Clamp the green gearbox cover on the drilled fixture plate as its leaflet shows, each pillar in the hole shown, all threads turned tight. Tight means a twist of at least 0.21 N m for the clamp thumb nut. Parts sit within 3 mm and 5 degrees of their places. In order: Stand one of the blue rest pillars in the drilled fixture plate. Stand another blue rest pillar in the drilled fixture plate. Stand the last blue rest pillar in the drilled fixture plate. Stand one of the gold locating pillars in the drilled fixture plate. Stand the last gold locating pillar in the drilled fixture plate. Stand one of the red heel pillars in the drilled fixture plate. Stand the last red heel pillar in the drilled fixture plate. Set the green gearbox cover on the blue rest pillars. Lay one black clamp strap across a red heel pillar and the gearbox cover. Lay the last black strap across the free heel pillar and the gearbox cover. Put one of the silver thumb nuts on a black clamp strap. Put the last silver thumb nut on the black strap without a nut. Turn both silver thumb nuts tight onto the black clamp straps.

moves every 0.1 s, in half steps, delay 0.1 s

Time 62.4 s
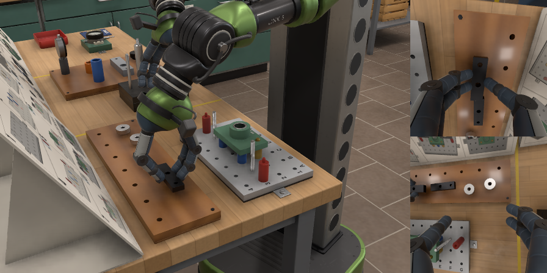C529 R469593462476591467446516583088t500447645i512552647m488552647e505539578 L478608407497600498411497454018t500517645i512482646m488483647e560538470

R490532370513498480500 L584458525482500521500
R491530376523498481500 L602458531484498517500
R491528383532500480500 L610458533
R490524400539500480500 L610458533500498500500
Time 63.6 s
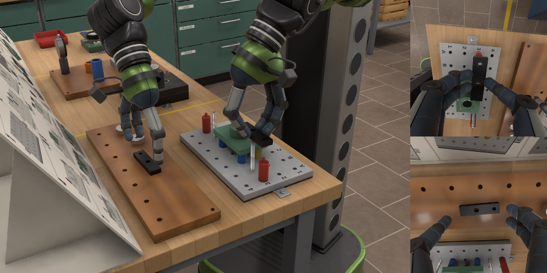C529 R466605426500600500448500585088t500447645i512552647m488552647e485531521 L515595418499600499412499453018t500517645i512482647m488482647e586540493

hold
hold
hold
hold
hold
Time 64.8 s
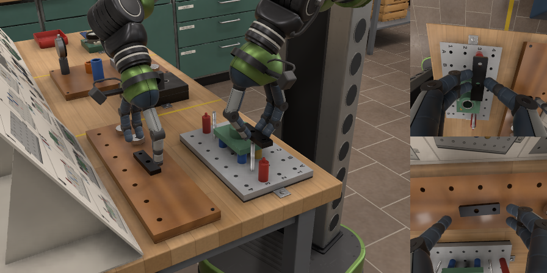C529 R466606426500600500448500585088t500447645i512552647m488552647e485531521 L515595418500600500412500453018t500517645i512482647m488482647e586540493

R499536503 L500524500
R499528503501502497500 L501526502
L501528502500500500500
R499506503500500500500 L499526503
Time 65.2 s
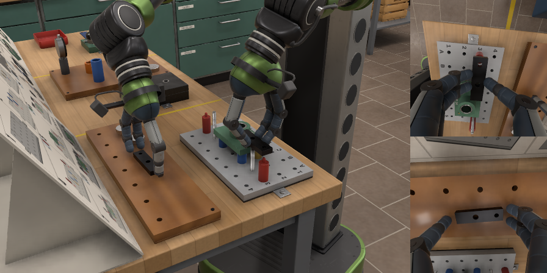C529 R466612426500600500448500586088t500447645i512552647m488552647e484530519 L515599418500600502412501452018t500517645i512482647m488482647e585541492

L499520503
L499514503
hold
Ri500501500
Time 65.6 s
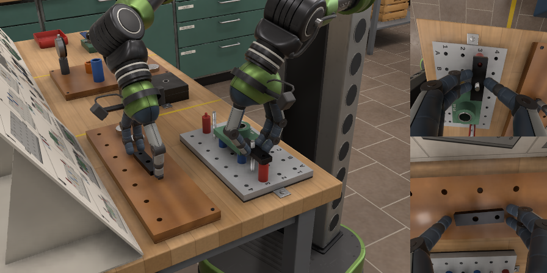C529 R466613426500600500448500586088t500447645i512552647m488552647e484529518 L515603418500600502412501452018t500517645i512482647m488482647e585541492

R501498502
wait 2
Rt500505500i500495500m500495500 Lt500497499i500504499m500504499
Ri500495500 Lt500501500i500501500m500501500
Rt500505500i500495500m500495500 Lt500502500i500498500m500499500
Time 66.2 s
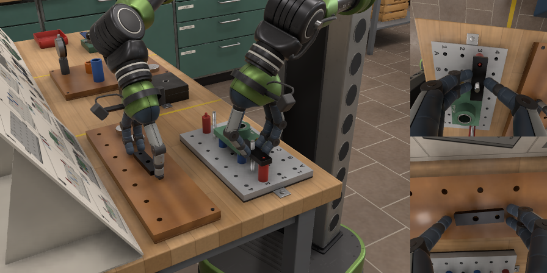C529 R466613426500600500448500585087t500448645i512552647m488552647e484529518 L515604418500600502412501452018t500517645i512482647m488482647e585541492

Rt500505500i500495500m500495500 Lt500503500i500497500m500497500
Rt500505500i500495500m500495500 Lt500503500i500496500m500496500
Rt500501500i500499500m500499500 L501500502t500506500i500495500m500494500
Rt500504500i500498500m500498500
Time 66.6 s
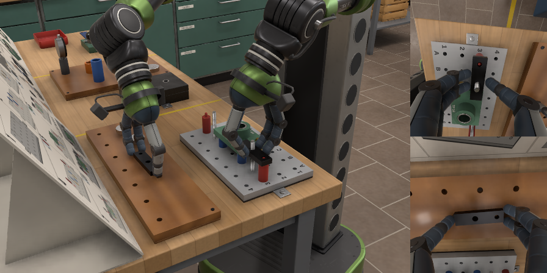C529 R466613426500600500448500586077t500453645i512547647m488547647e484529518 L515604418500600502412501452024t500520645i512479647m488479647e585541492

Rt500507500i500495500m500495500
Rt500510500i500493500m500492500 Lt500502501
hold
Rt500510500i500491500m500491500 L501496502t500501500m500500499
L499490503
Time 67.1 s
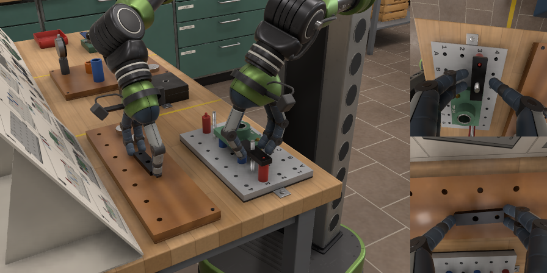C529 R466613426500600500448500586076t500454645i512547646m488547647e484529518 L515604418500600502412501452034t500526646i512475647m488475647e585541492

R499496503 L501478502
R501492502 L502466499499500503500
R502482503497500499500 L505460492493502507500
R507470507496500500500 L506460482488506515500
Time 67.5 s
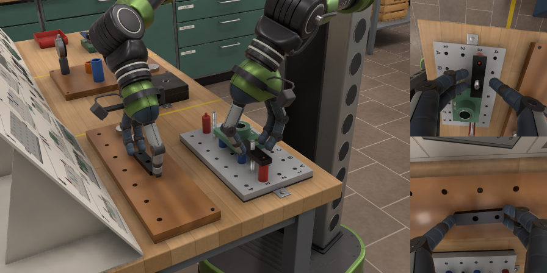C529 R466612426500600500448500586075t500454646i512547647m488547647e484529518 L515601417499600502412500452034t500526645i512475647m488475646e585541492

R517462516489502502500 L508464467480510522500
R531456528482502504500 L512470450475516527500
R551456544474502504500 L514474432471520530500
R566456558472502504500 L516472415471524530500
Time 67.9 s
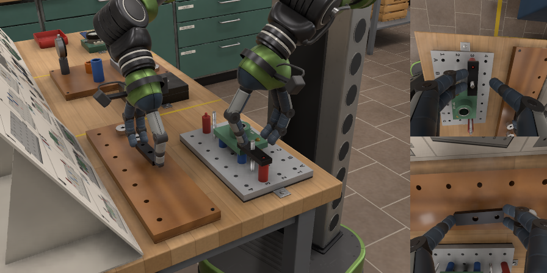C529 R468607427499600495449504586075t500454646i512547647m488547647e487533525 L516595412489599493410487458034t500526645i512475647m488475646e586540496

R580458568478504502500 L516470401476528529500
R588458573487504498500 L517470391482532528500
R589458572501504497500 L516476393488530526500
R587462568514504496500 L514484409496526524500
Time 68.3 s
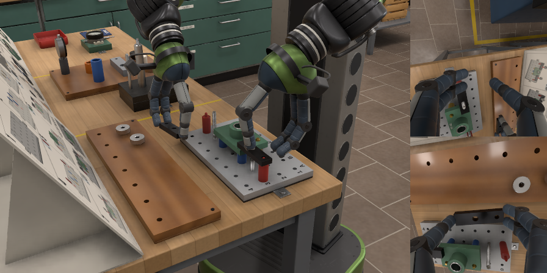C529 R480600437497598481450515585075t500454646i512547647m488547647e495540546 L518590396470594482409466475034t500526645i512475647m488475646e582541491

R577468560523504495500 L511492434500520519500
R564478550527502495500 L509500461501514513500
R545488535526502496500 L506502482
R528498523520500497500
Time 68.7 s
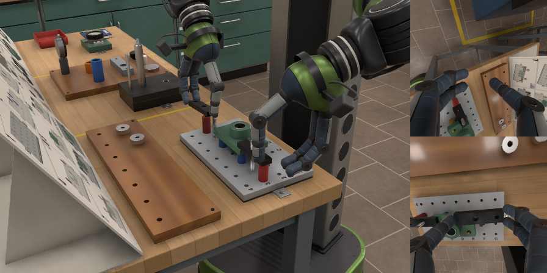C529 R494594448499600491452507588075t500454646i512547647m488547647e498541554 L520589383456589486412455488034t500526645i512475647m488475646e578541478

R515502512
R504502507504500500500 L499500503500500500500
hold
hold
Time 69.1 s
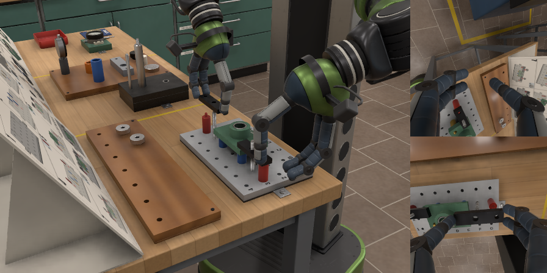C529 R497594451500600500452500588075t500454646i512547647m488547647e498541552 L520589382455588486412454489034t500526645i512475647m488475646e578540476

hold
R501502502499500498500
R500506504
R500514504501500497500
R499520506501500497500
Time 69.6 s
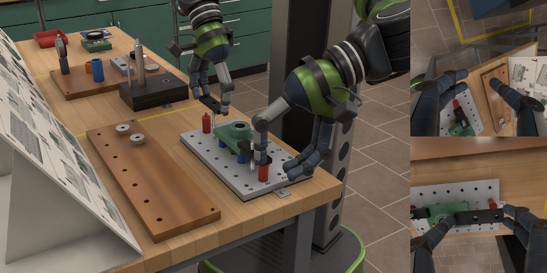C529 R497595451501600500453501588075t500454646i512547647m488547647e498541552 L520589382455588486412453489034t500526645i512475647m488475646e578540476

R499526503
R499528503
R501528502
R499526503
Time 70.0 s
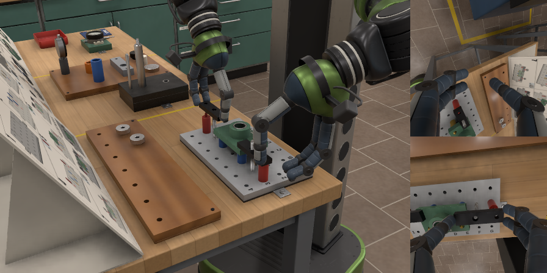C529 R497599451502600500453501588075t500454646i512547647m488547647e498541552 L520589382455588486412454489034t500526645i512475647m488475646e578540476

R499520503
R499514503
hold
hold
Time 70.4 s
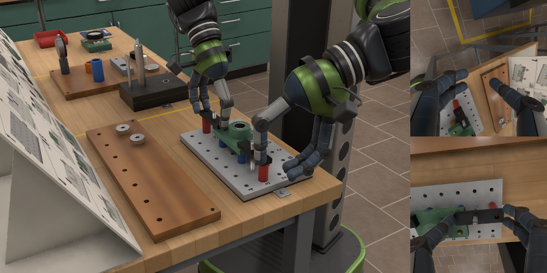C529 R497603451502600500453501588075t500454646i512547647m488547647e498541552 L520589382455588486412453489034t500526645i512475647m488475646e578540476

hold
R501500502t500507500i500494500m500494500 L491500512496500498500t500503500i500497499m500497500
R501498502t500502500i500498500m500498500 L480502524492498495500
R502494503t500499500i500501500m500501500 L460506546486496490500i500497500
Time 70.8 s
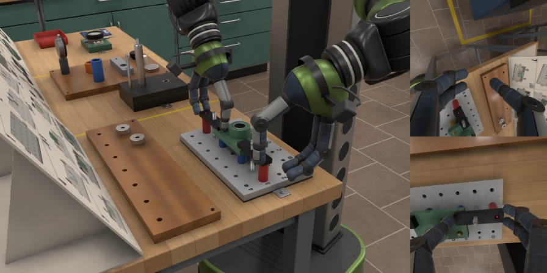C529 R497604451502600500453501588076t500454646i512547647m488547647e498541552 L519589383456588486412454489037t500527645i512474646m488473646e578541476

R500486504t500498500i500502500m500502500 L443508564480494487500
R499474506498500501500t500497500i500503500m500503500 L427512583478494488500
R494464509494498501500 L416514592479494492500
R486460516487496506500t500498500i500501500m500501500 L412516597485496498500
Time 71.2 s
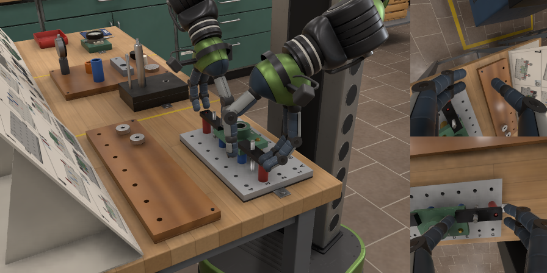C529 R497601451502600500453501588081t500451646i512549647m488549647e498541552 L509591393463589475409460491040t500529645i512472647m488472646e580541486

R479460523479494508500 L412518597489498502500
R467466537472492515500t500499500 L412518597499500506500
R452472548466490521500 L412518597506502506500
R437474562466488526500 L411516595510504505500
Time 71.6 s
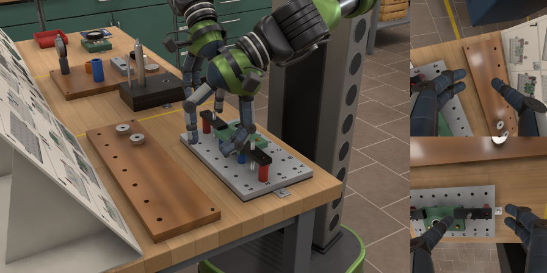C529 R493595455496599487449509586083t500450646i512550647m488550647e499541560 L494595409463588470409459491040t500529645i512472647m488472646e585541493

R427474571471486530500 L411516595512504504500
R422472575482486535500 L410516594515504498500
R422474575489486540500 L412516593520504490500
R431480564497490537500 L414514589522502479500
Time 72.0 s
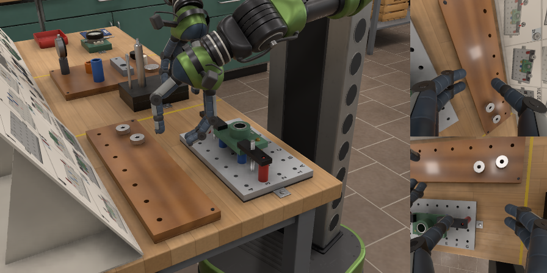C529 R480590466481594471440512579083t500450646i512550647m488550647e503539578 L479598425462590477409459490040t500529645i512472647m488472646e586541490

R446490553501492532500 L418514584526502470500
R464500534502496522500 L424512575526500463500
R479506520502498515500 L431512567524500459500
L442514555520500460500
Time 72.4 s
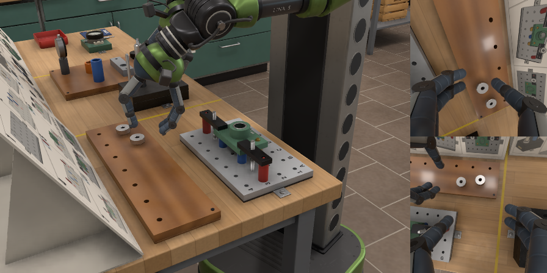C529 R471589474466589469435502576083t500450646i512550647m488550647e508537585 L465601439479597491403478487040t500529645i512472647m488472646e574541483

L456514544516500464500
L473514529510500475500
L486512518506500487500
hold
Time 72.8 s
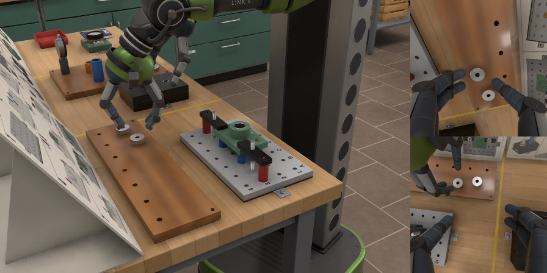C529 R470589475465589470435500576083t500450646i512550647m488550647e508537586 L458604446498600499401498485040t500529645i512472647m488472646e559538478

L500502504502500499500
hold
hold
hold
hold
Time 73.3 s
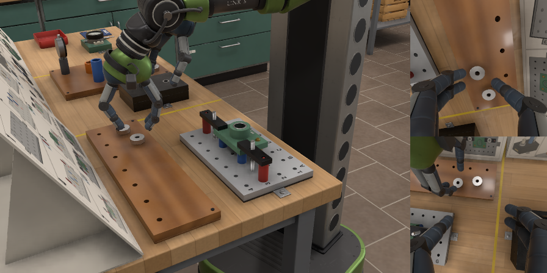C529 R470589475464588470435500576083t500450646i512550647m488550647e508537586 L458604447500600500401500485040t500529645i512472647m488472646e556538477

hold
L502500499
L503500498
hold
L503498501
hold
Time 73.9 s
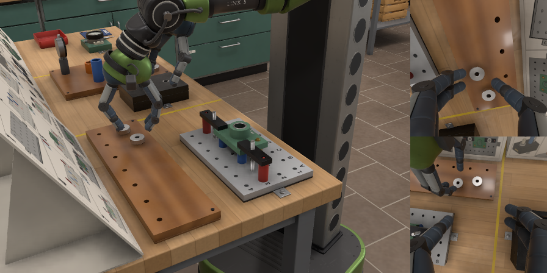C529 R470589475465589470435500576083t500450646i512550647m488550647e508537586 L458605446499600500401500485040t500529645i512472647m488472646e556538477

hold
L503506501
L503514501
L503528501499500498500
L501536502
L502536503
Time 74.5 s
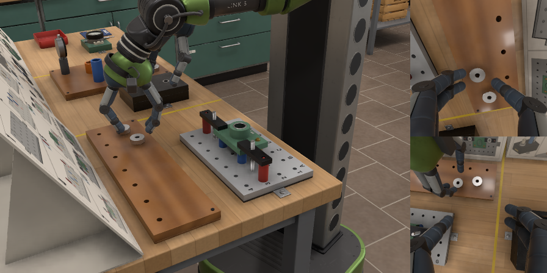C529 R470589475465589470435500576083t500450646i512550647m488550647e508537586 L458607447500600500401500485040t500529645i512472647m488472646e556538477

L502528503
hold
hold
L503500501
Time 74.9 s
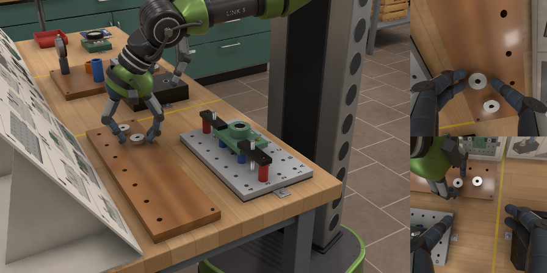C529 R470589475465589470435500576083t500450646i512550647m488550647e508537586 L458612447501600500401500485040t500529645i512472647m488472646e555537477

hold
hold
Rt500508500i500492500m500492500 Lt500495500i500505500m500504500
Rt500511500i500488500m500488500
Rt500511500i500488500m500488500 Li500505500m500504500
